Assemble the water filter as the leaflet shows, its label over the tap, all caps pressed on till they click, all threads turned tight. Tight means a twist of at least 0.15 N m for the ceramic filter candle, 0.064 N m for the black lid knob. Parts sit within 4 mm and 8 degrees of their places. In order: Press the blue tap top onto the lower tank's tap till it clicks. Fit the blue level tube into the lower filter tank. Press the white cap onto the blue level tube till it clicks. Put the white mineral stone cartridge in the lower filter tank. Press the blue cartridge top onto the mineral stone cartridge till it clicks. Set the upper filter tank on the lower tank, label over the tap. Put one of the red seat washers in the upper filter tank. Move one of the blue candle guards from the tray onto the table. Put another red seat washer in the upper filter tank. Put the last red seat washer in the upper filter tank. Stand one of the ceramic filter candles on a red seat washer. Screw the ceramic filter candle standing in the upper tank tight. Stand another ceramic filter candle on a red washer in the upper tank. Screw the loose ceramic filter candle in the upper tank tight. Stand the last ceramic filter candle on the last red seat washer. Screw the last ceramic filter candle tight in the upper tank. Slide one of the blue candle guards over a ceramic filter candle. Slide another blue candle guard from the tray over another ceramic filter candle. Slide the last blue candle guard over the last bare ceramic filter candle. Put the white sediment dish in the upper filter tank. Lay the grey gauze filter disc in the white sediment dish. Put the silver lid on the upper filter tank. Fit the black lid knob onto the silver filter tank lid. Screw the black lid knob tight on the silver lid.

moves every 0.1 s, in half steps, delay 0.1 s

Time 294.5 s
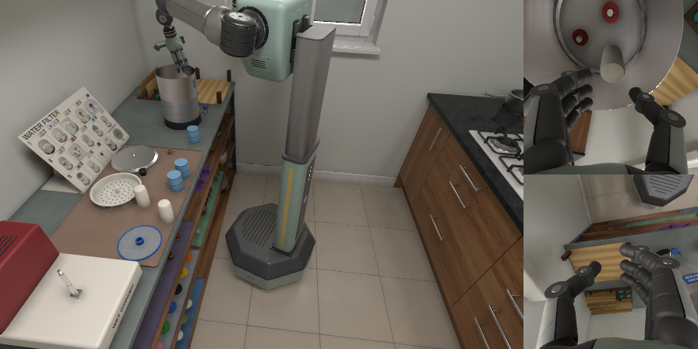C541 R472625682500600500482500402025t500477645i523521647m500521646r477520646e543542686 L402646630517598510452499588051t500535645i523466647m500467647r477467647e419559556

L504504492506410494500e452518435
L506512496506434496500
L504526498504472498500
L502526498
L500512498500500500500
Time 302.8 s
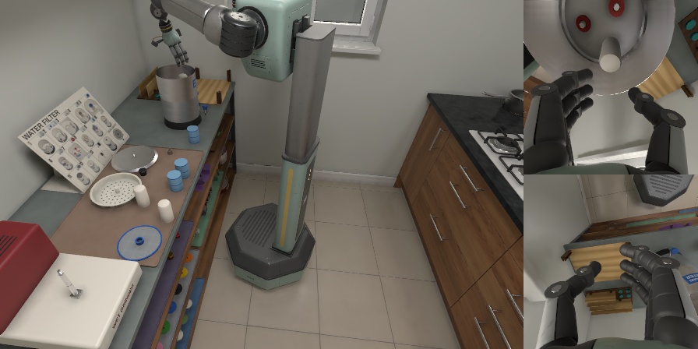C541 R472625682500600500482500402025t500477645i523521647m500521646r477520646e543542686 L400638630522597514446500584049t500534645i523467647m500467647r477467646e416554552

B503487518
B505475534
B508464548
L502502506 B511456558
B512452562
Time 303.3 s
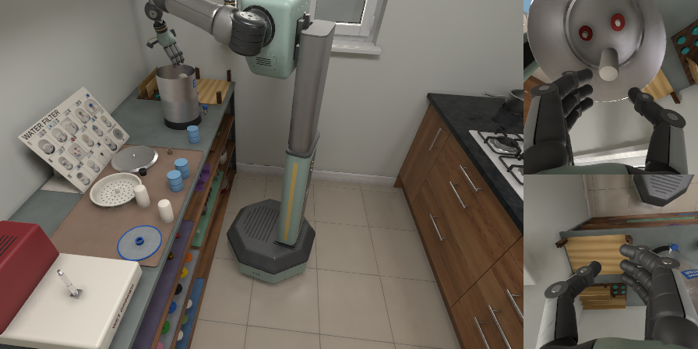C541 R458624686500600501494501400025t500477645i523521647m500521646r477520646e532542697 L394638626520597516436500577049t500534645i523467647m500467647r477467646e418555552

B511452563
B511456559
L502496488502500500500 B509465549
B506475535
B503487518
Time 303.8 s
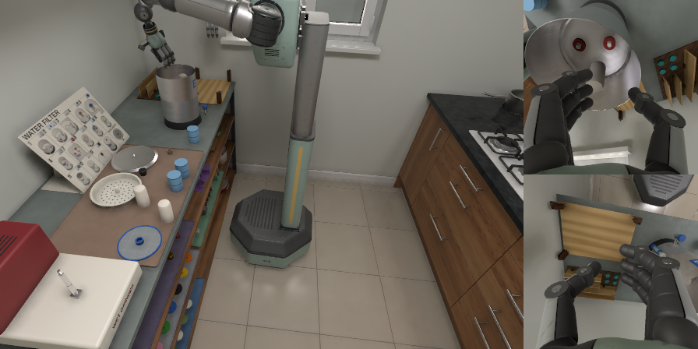C541 R433625694500600500515500401025t500477645i523521647m500521646r477520646e501542719 L382639622516597520422500562049t500534645i523467647m500467647r477467646e422555551

L509496492
hold
hold
hold
hold
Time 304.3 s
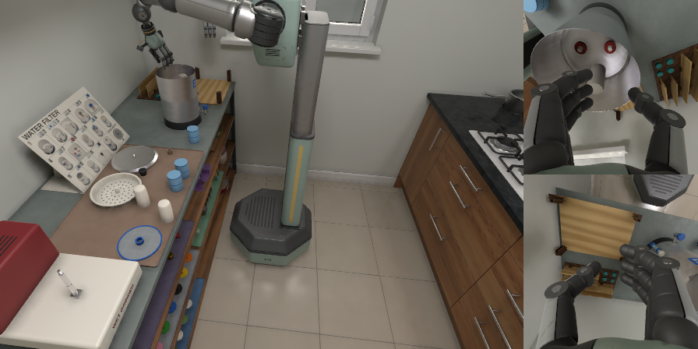C541 R431624693500600501517501401025t500477645i523521647m500521646r477520646e497542722 L382638620516597521420500561049t500534645i523467647m500467647r477467646e423554551

hold
hold
hold
R504496495 L505494491
L506486473500496500500
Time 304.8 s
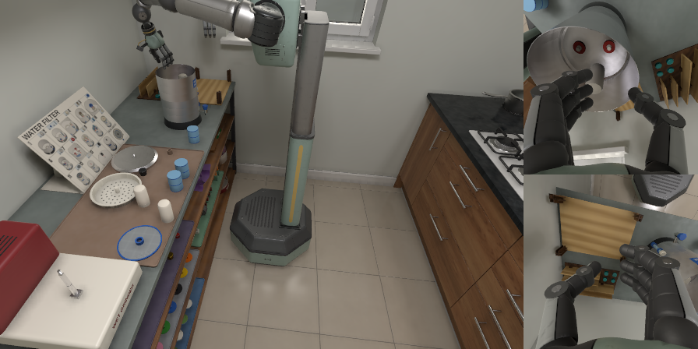C541 R431625694500600500517500401025t500477645i523521647m500521646r477520646e497542722 L382638621516597520421500561049t500534645i523467647m500467647r477467646e423555552

L507482448500490500500t500502500i500498500m500498500r500498500e487478438
L507502414500484500500t500505500i500496500m500496500r500496500e482486401
L507526385500478500500
L508538375500476500500
L510538378500478500500
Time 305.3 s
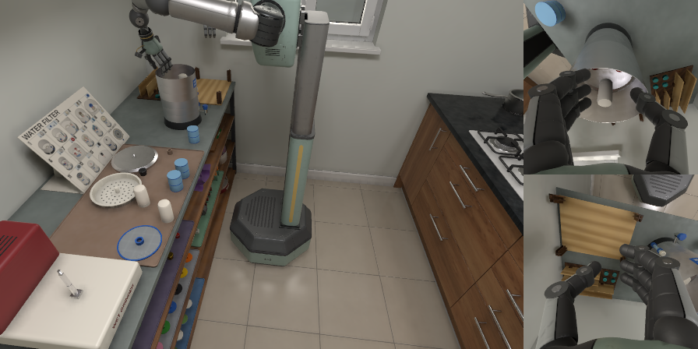C541 R431625694500600500517500401025t500477645i523521647m500521646r477520646e497542722 L383640600512597522413500549056t500537645i523464647m500464647r477464646e419552529

L511538380498478499500
L510538382498476499500
L510538382498476499500
L509538380500478500500
L508540377500478500500e537516411
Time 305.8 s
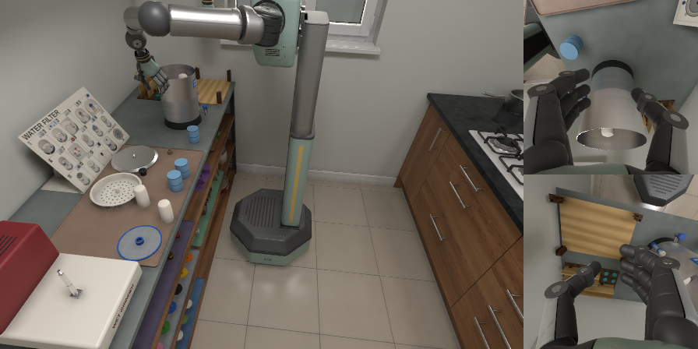C541 R431625694500600500517500401025t500477645i523521647m500521646r477520646e497542722 L384651567507597523404500528058t500538645i523464647m500464647r477464646e423559496

L508538377498476499500
L508536381498476501500
L511538380498476499500
L510538382500478500500
L508538381500478500500
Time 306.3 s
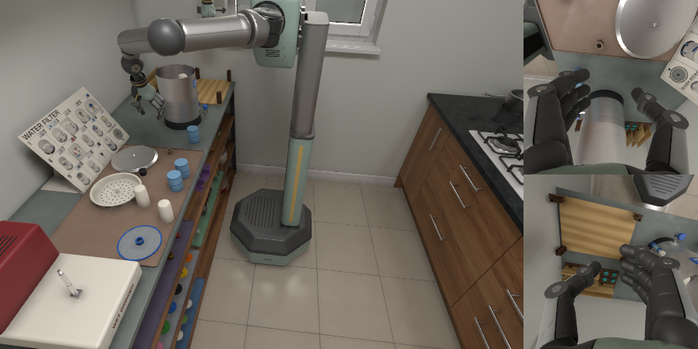C541 R431625694500600500517500401025t500477645i523521647m500521646r477520646e497543722 L386662534502597524400500506058t500538645i523464647m500464647r477464646e436565472

L508538381498476499500e546512451
L508538381498476499500
L508538383498476501500
L509540380498476501500
L508538383500478500500
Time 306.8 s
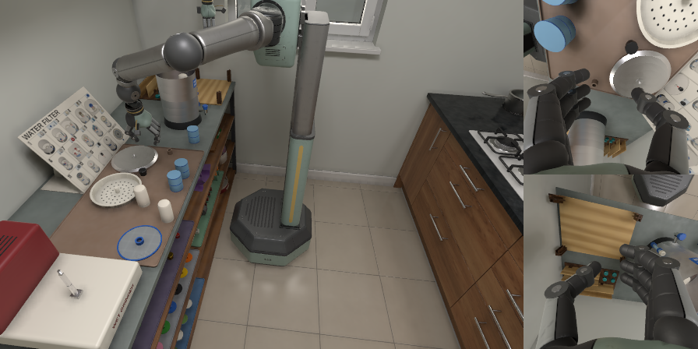C541 R431625693500600500517500401025t500477645i523521647m500521646r477520646e497542722 L387673501496597522401500483058t500539645i523464647m500464647r477464646e450569457

L509538380498476499500
L507536385498476501500
L507536387498478501500
L508534398500480500500e507508496
L507526414500482500500
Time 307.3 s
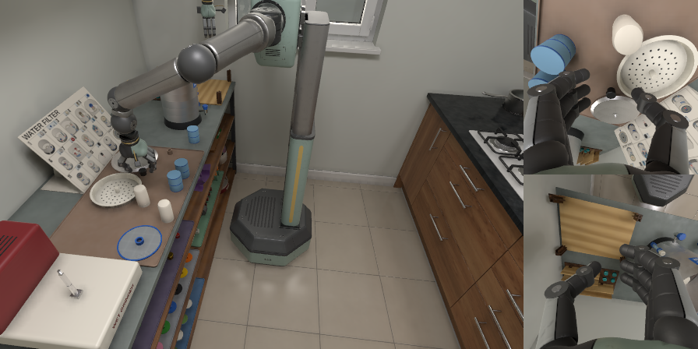C541 R431625693500600500517500401025t500477645i523521647m500521646r477520646e497542722 L389684469492598520407500462058t500539645i523464647m500464647r477464646e459574451

L504516439498486501500
L507510464498492499500
L504502487
hold
L502498501
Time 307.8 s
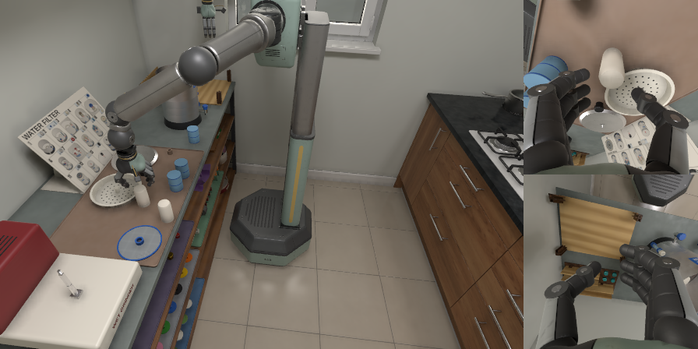C541 R431625693500600501517500401025t500477645i523521647m500521646r477520646e497542722 L389688457491598519411501455058t500539645i523464647m500464647r477464646e460576450

hold
L502502501
L501518504499500502500
L499534504
L499542504
L499538504
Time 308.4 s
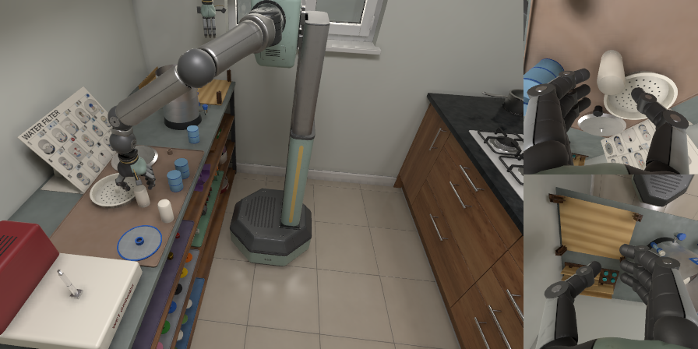C541 R431625693500600500517500401025t500477645i523521647m500521646r477520646e497542722 L389693457490598519411500455058t500539645i523464647m500464647r477464646e459578451

L501528502
L503514503
L504504501
hold
hold
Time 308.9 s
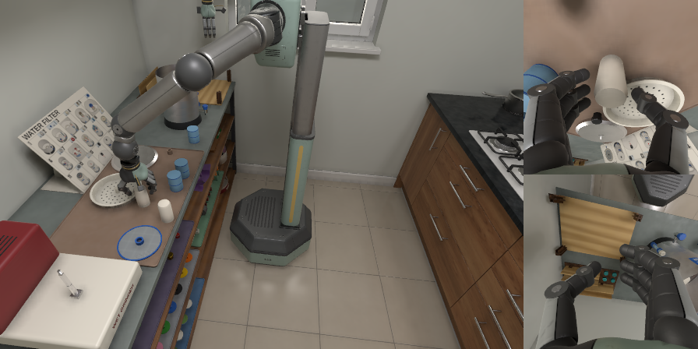C541 R431625693500600500517500401025t500477645i523521647m500521646r477520646e497542722 L389699458490598519411500455058t500539645i523464647m500464647r477464646e456581453

Lt500498500i500502500m500502500r500502500
Lt500495500i500505500m500505500r500505500
Lt500491500i500509500m500509500r500508500
Lt500489500i500511500m500511500r500511500
Lt500496500i500502500m500502500r500502500
Lt500487497i500506499m500506499r500506499
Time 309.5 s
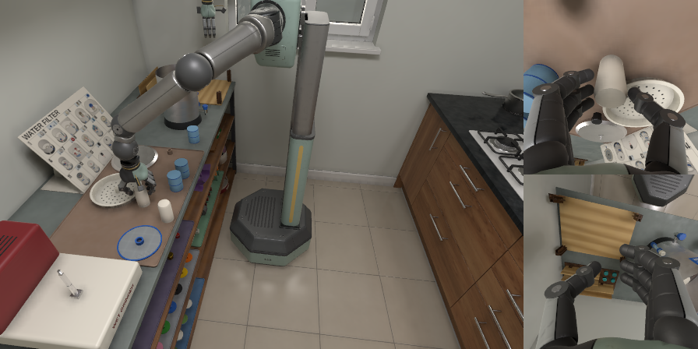C541 R431625693500600500517500401025t500477645i523521647m500521646r477520646e497542722 L389699458490598519411500455044t500532645i523471647m500470647r477471647e456581453

L502498501t500476491i500510496m500513496r500510497
Lt500469487i500516495m500519494r500515495
L502498501498500499500t500473489i500512496m500521494r500512496
Lt500472488i500515496m500528492r500513497
Lr500512497
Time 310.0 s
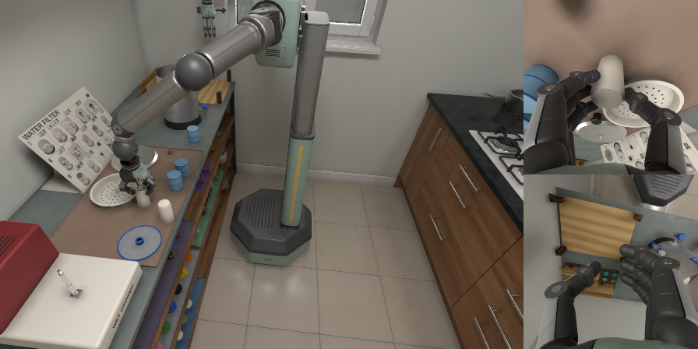C541 R431625693500600501517500401025t500477645i523521647m500521646r477520646e497542722 L389699457490598518411500455040t500525643i523477645m500468647r477478644e456581453

hold
Lt500473489i500513496r500511497
hold
Lt500475490i500512496m500526492r500510497
L501498502t500475491m500526493r500509498
L500498506t500476491i500511497m500525493
L502498507r500508498
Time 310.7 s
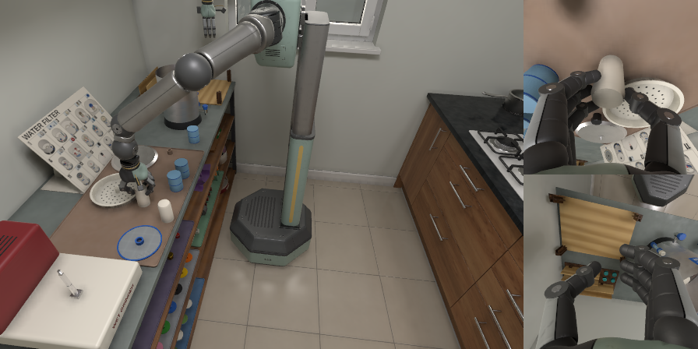C541 R431625693500600500517500401025t500477645i523521647m500521646r477520646e497542722 L389699458491598518411500455040t500526643i523478645m500469647r477479645e456581454

Lt500476491i500510497m500524493
L501498502
Lt500477492i500509497
Lt500478493i500509498m500523494r500507498
L502488501
L504472501
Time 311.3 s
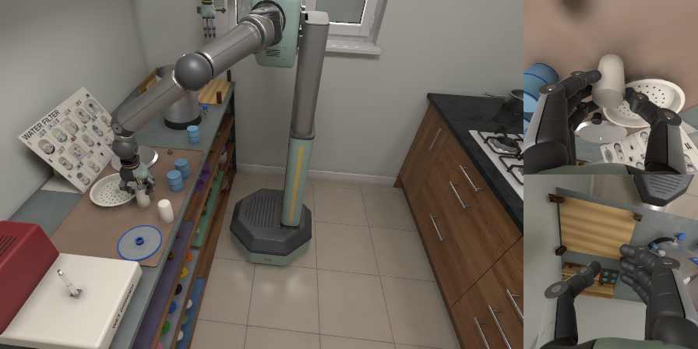C541 R431625693500600501517500401025t500477645i523521647m500521646r477520646e497542722 L389699458491598518411500455040t500526644i523479645m500469647r477480645e456581454

L504444501
L502418501t500480493i500508498m500522494r500506498
L502394501t500481493i500507498m500521494r500505498
L504378501t500482494i500506498
L503374503r500504498
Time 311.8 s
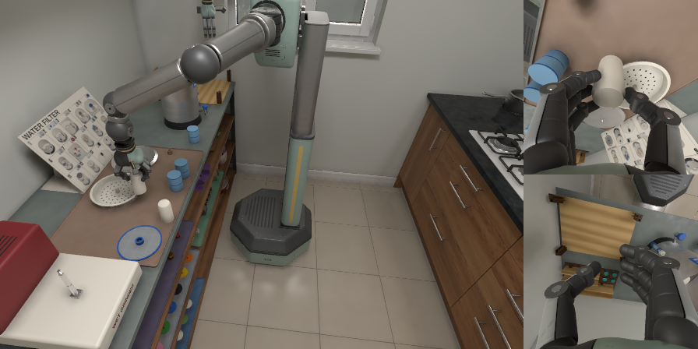C541 R431625693500600501517501401025t500477645i523521647m500521646r477520646e497542722 L389679458490598518411499454040t500526644i523479646m500469647r477480645e462574449

L503372505t500483494m500520495r500504499
L502380513501498498500t500482494e512464493
L501392523501496498500r500505499e502468501
L500408542500494500500e499476502
L501426559500492500500e494480505
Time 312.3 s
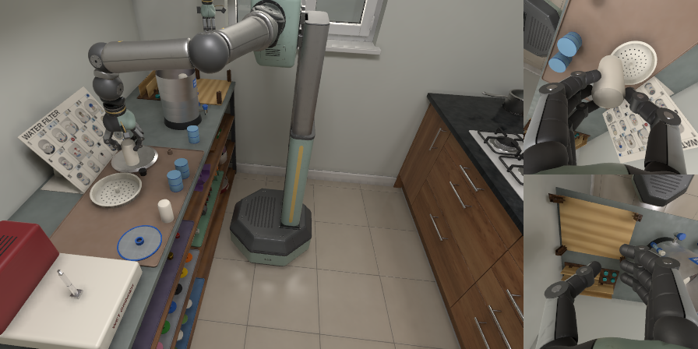C541 R431625693500600501517501401025t500477645i523521647m500521646r477520646e497542722 L389647462489598518412499452040t500526644i523478646m500469647r477479645e469565446

L501442582500488500500
L500462598501484498500
L497474614501482498500e470476516
L497484620500480500500e459472525
L497486629500480500500e448476533
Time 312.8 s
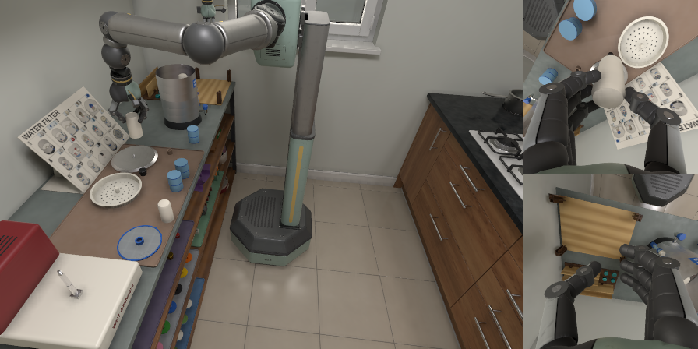C541 R431625693500600501517501401025t500477645i523521647m500521646r477520646e497542722 L388636487487598516419499441040t500526644i523478646m500469647r477479645e466560447

L499486629502480501500e444470540
L498486625502480501500e442464547
L500486625500480500500e435466556
L499488627500480500500e430470567
L497488627502480501500
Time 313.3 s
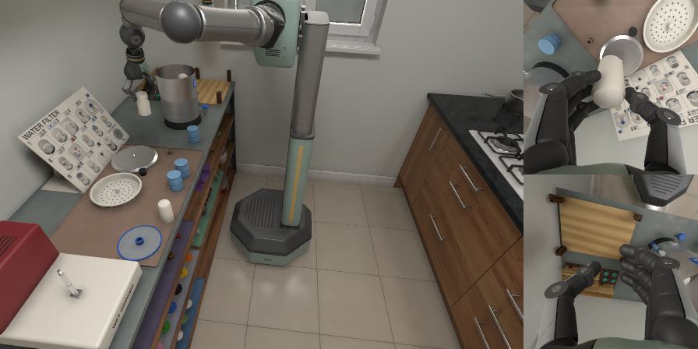C541 R431625693500600501517501401025t500477645i523521647m500521646r477520646e497542722 L387633523485598513432499426040t500526644i523478646m500469647r477479645e451551459

L496486624502480501500
L497486627500480500500e435464599
L499486623500480500500e443460606
L498484625501480502500e448474610
L500486625501480502500e453486615
